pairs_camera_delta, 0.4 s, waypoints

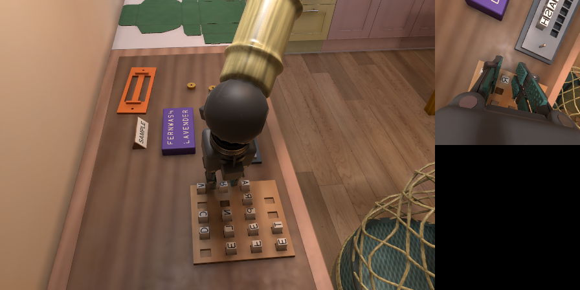R 9 56 664, -7 44 90, 98 -13 14, 30. Camera 555, 1 -71 -70

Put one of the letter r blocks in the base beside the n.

position x=+1 y=+0 z=+0 grip=-20
